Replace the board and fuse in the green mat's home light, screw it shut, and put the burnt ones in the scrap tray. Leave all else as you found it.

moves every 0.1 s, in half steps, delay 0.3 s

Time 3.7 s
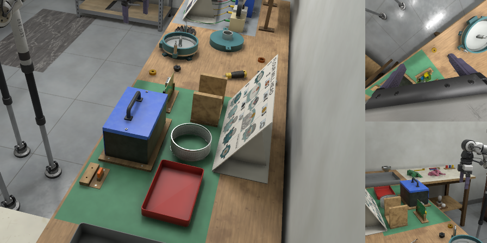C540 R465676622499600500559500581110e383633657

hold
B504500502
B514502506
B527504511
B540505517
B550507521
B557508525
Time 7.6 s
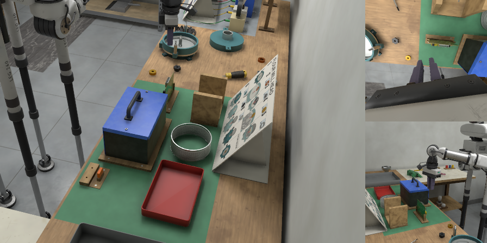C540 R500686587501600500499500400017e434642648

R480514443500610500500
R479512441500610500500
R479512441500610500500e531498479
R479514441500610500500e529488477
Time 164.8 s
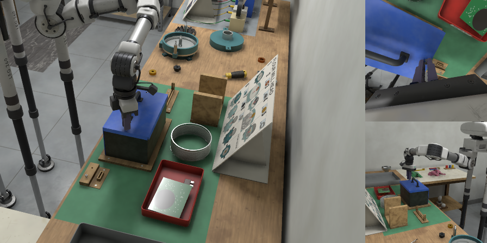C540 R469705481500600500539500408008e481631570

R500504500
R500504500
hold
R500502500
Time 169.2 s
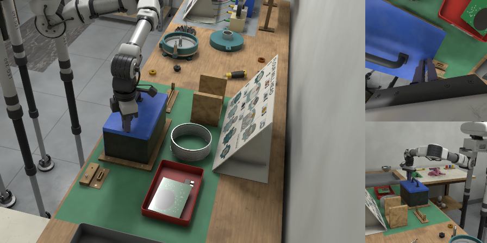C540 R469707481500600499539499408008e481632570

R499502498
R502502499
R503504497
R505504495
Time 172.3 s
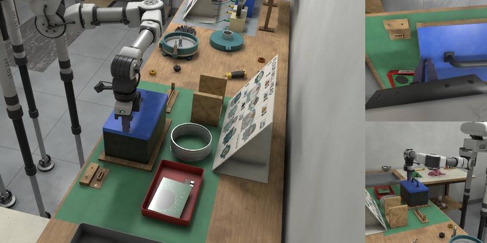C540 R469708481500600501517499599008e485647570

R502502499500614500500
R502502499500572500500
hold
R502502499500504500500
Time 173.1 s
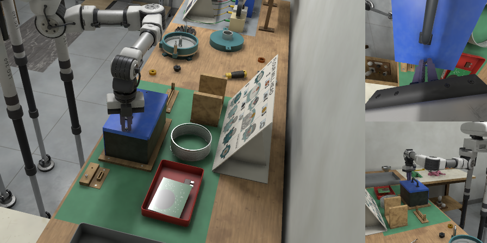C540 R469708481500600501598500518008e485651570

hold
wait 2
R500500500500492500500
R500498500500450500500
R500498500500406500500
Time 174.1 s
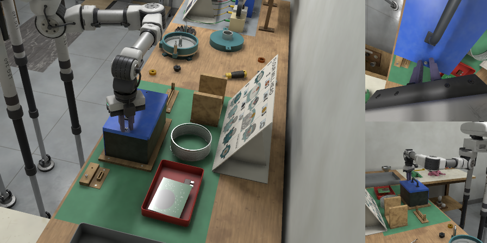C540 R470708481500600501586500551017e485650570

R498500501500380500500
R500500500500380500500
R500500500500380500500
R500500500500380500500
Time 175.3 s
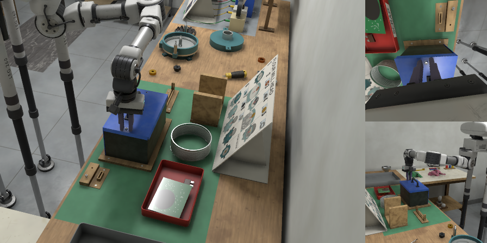C540 R469708481500600501400500494017e484641570

R500500500500380500500
R500500500500382500500
R502500499500382500500
R500500500500380500500
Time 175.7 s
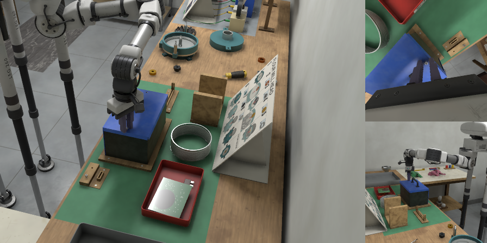C540 R469708481500600501442501418017e483637570

R500500500500380500500
R498500501500388500500
R499500498500430500500
R500500500500474500500
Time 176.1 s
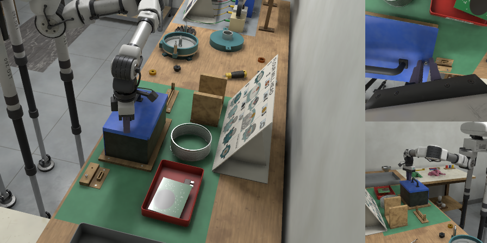C540 R470708481500600500527500404017e482633570

hold
hold
R500500500500502500483
hold
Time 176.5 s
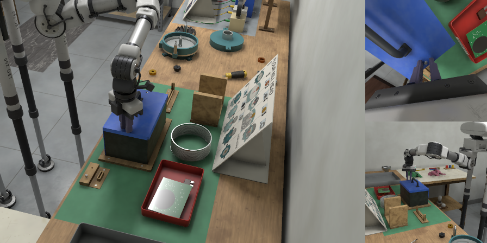C540 R469708481500600500572500431017e480629569

hold
hold
hold
hold
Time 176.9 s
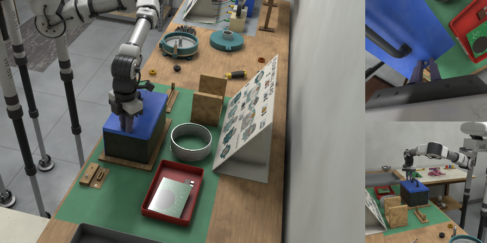C540 R469708481500600500572500431017e480629569

R500500500500508500500
R500500500500548500500
R500500500500594500500
R502500499500616500500
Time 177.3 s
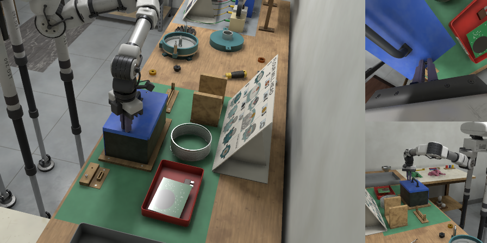C540 R469708481500600501572500431008e480629569

R502500499500620500500
R500500500500620500500
R500500500500620500500
R500500500500620500500
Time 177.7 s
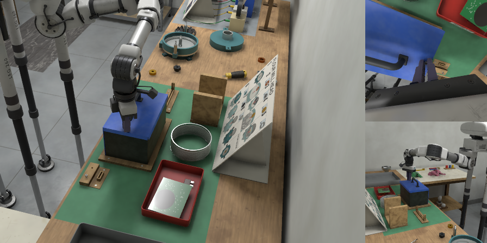C540 R469708481500600501522501403008e482632569

R500500500500620500500
R500500500500620500500
R502500499500620500500e505526503
R502500499500620500500
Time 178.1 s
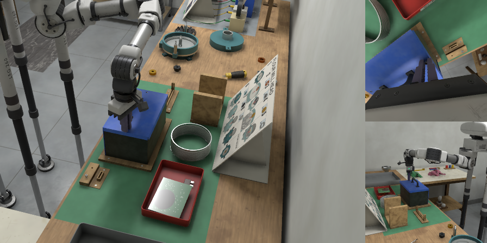C540 R469708481500600501438501422008e483637570

R502500499500620500500
R500500500500620500500
R502500499500620500500
R502500499500620500500
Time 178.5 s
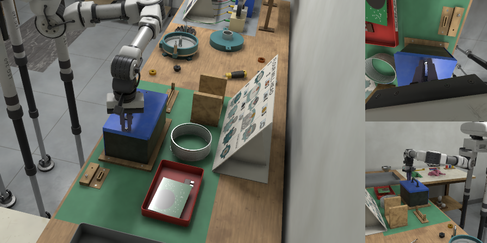C540 R469708481500600501400500499008e484642570

R502500499500620500500
R502500499500620500500
R502500499500620500500
R502500499500622500500
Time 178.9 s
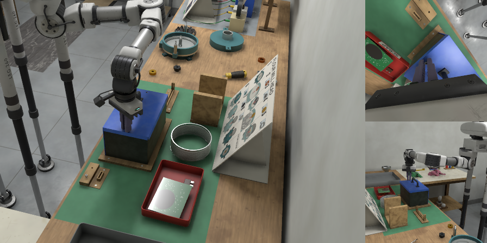C540 R469708481500600500437500577008e484645571

R502500499500622500500
R502500499500620500500
R502500499499620498500
R502500499499620498500
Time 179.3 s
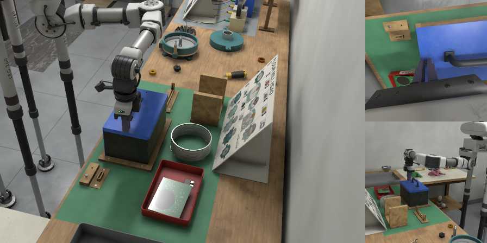C540 R469708481499600501521500598008e485648571

R502500499500612500500
R502500499500570500500
R502500499500526500500
hold
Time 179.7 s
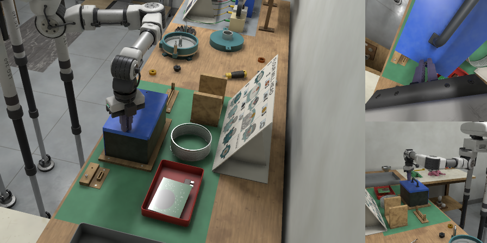C540 R469708481500600501590500544008e485650570

hold
R502500499499498498510
R502500499499498498509
hold
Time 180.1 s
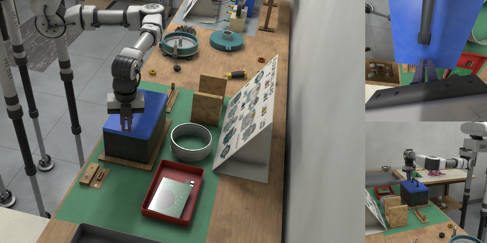C540 R469708481499600501599501514008e485651570

hold
hold
hold
R498500501500492500500
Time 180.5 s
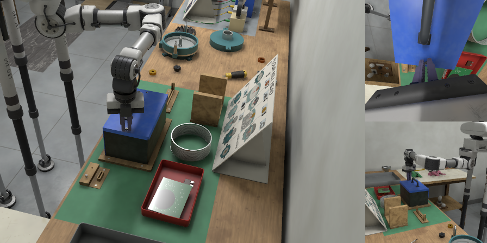C540 R469708481500600501599500514015e485651570

R498498501500450500500
R500498500500406500500e500498500
R500498500500384500500
R499500498500380500500
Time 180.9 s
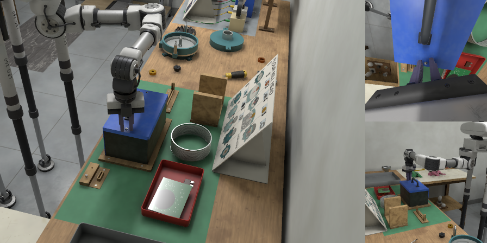C540 R469708481500600501598500521017e485650570

R500500500500378500500
R500500500500378500500
R500500500500380500500
R500500500500380500500
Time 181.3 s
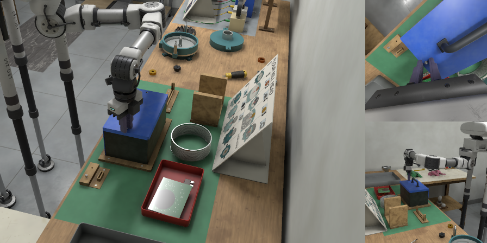C540 R469707481500600501549499587017e485649570

R500500500498380501500e499492502
R500500500498380501500
R500500500500380500500
R500500500500380500500
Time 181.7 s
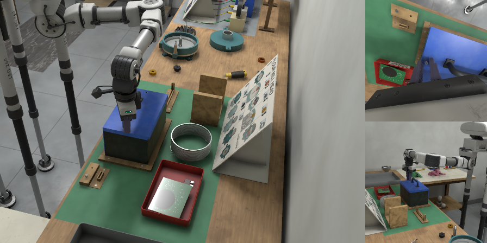C540 R469707481500600501462499592017e484646570

R500500500500380500500
R500500500500378500500e498486499
R500500500500378500500
R500500500500380500500
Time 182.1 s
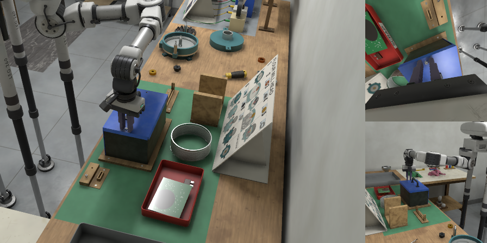C540 R469708481500600501404500528017e484643570

R500500500500380500500
R500500500500380500500
R500500500500380500500e496482501
R500498500500380500500
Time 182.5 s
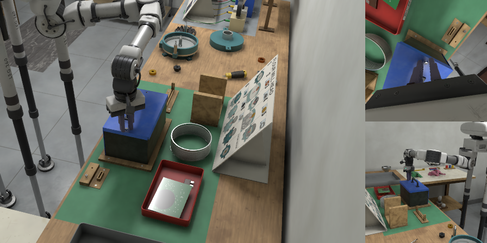C540 R469708481500600501418500443017e483639570

R500500500500380500500
R500500500500380500500
R500500500500380500500e494480493
R500500500500388500500
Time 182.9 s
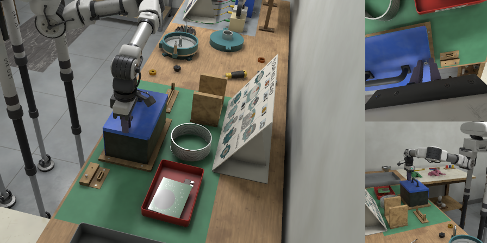C540 R469707481500600501494500400017e482635570

R500500500500428500500
hold
R500500500500496500500
hold
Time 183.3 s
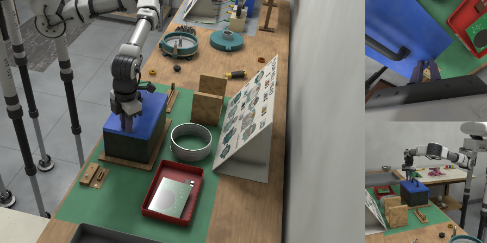C540 R470707481500600500569500428017e481630569

hold
R500500500500500500483
hold
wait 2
R500500500500508500500
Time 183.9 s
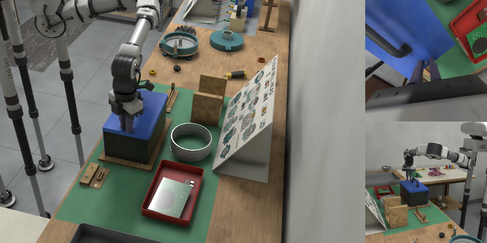C540 R469707481500600500573500432017e481629569

R500500500500550500500
R500500500500596500500
R502500499500616500500
R502500499500620500500
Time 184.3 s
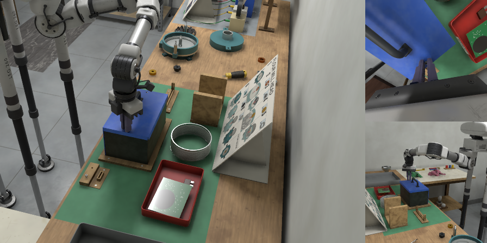C540 R469708481500600501568500427008e481629569

R502500499500620500500
R500500500500620500500
R500500500500620500500
R500500500500620500500
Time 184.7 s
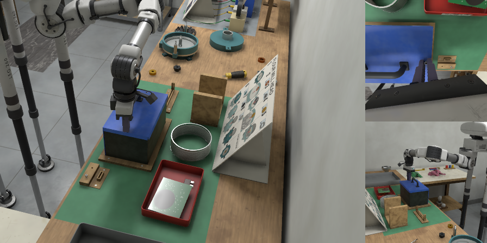C540 R469708481500600501490501401008e482634570

R502500499500620500500
R502500499500620500500
R502500499500620500500
R500500500500620500500
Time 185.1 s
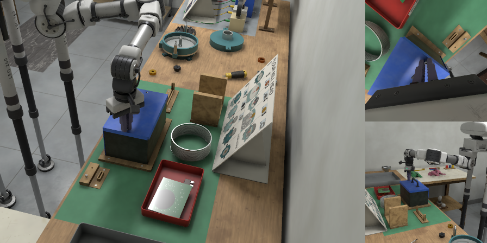C540 R469708481500600501416501446008e483638570

R500500500500620500500
R502500499500620500500
R502500499501620502500e504526499
R502500499501620502500
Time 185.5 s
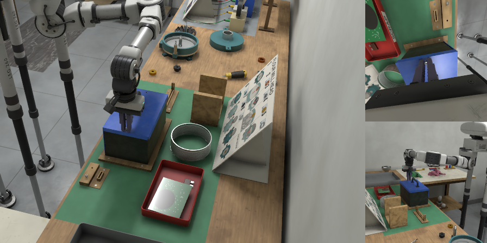C540 R469708481500600501405500531008e484642570

R502500499500622500500
R502500499499620498500
R502500499500620500500
R502500499500620500500
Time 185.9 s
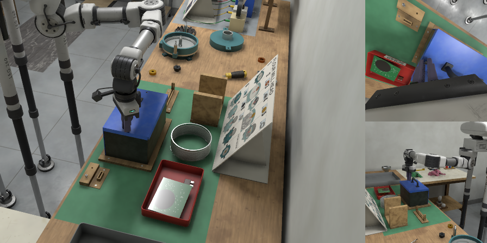C540 R469708481499600501465499594008e484647570

R502500499500620500500
R502500499500620500500
R502500499500620500500
R502500499500612500500
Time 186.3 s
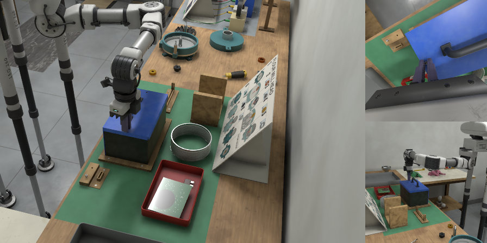C540 R469708481500600501551499586008e485649570

R502500499500572500500
hold
hold
hold
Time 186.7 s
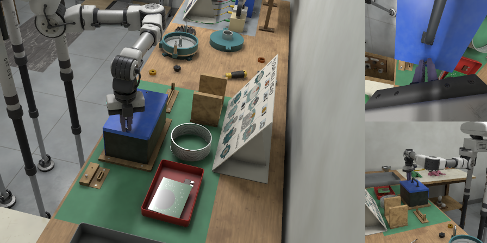C540 R469708481500600501598500520008e485651570

R502500499498500499510
R502500499498500499509
hold
hold
hold
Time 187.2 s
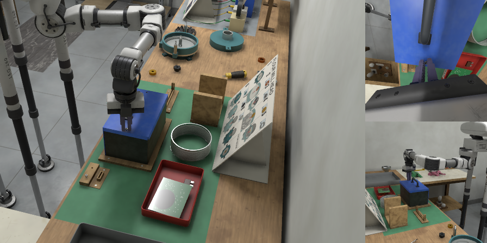C540 R469708481500600501599500515008e485651570

hold
R498500501500472500500
R498500501500426500500
R500498500500392500500
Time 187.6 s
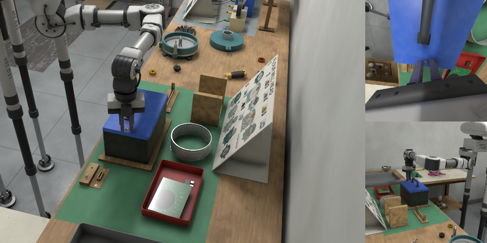C540 R470708481500600500599500515017e485651571

R500498500500380500500
R500500500500380500500e499496498
R500500500500380500500
R500500500500380500500
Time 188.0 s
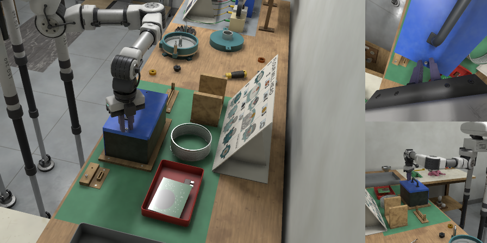C540 R469708481500600500581500558017e485649571

R500500500500380500500
R500500500498380501500
R500500500498380501500
R500500500500380500500
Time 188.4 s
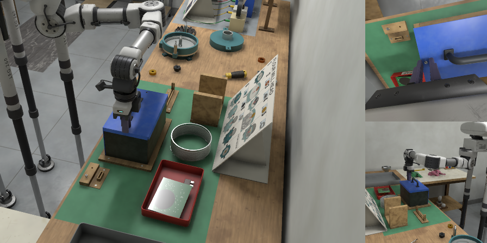C540 R469707481500600501505499600017e485647570

R499500498500380500500
R499500498500380500500
R500500500500378500500e498490501
R501500502500378500500
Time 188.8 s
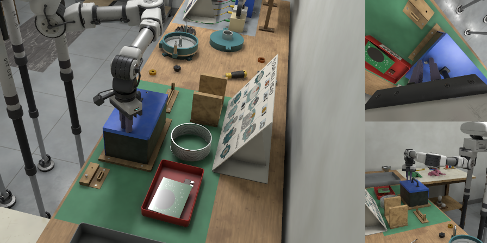C540 R469708481500600501426500567017e484644570

R500498500500380500500
R500498500500380500500
R500500500500380500500
R500500500499380498500
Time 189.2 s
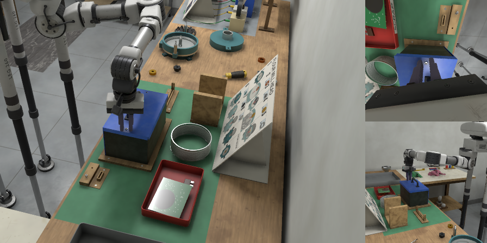C540 R469708481500600501401500483017e484641570

R500500500499380498500
R500500500500380500500e496482501
R500502500500380500500
R500500500500380500500
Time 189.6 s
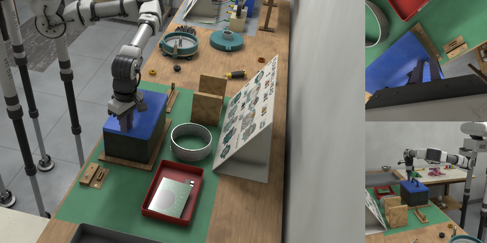C540 R469707481500600501451501413017e483636570

R500500500500380500500
R500500500500406500500
R500500500500454500500
R500500500500488500500
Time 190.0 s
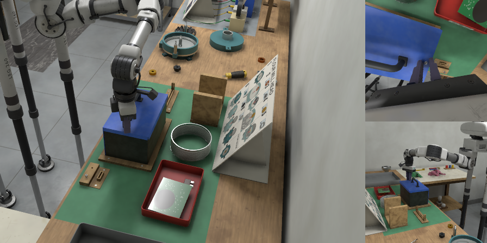C540 R469708481500600501538501407017e481632569

hold
hold
R500500500500500500483
hold
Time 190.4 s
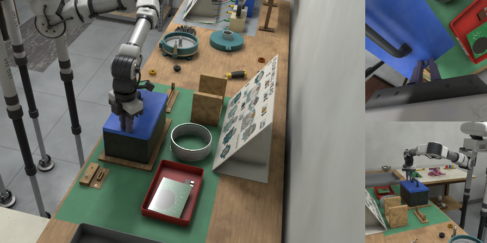C540 R469708481500600501573501432017e480629569

hold
hold
hold
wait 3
R500500500500528500500
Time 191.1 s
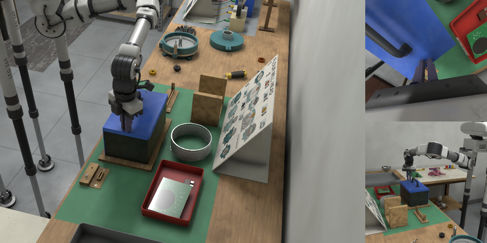C540 R469708481500600501573501432008e480629569

R500500500500576500500
R500500500500608500500
R502500499500618500500
R502500499500620500500e509534504
R502500499500620500500
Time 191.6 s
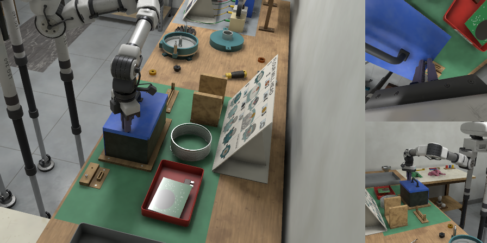C540 R469708481500600501544501410008e481630569

R500500500500620500500
R500500500498620501500
R500500500500620500500
R502500499500620500500
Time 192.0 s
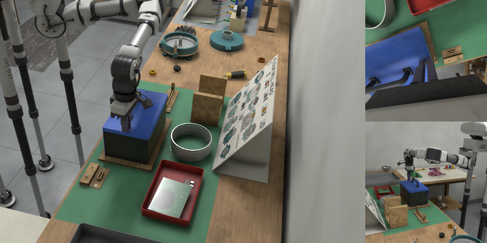C540 R469708481500600501457501410008e483636570

R502500499500620500500
R502500499500620500500
R500500500500620500500
R500500500500620500500
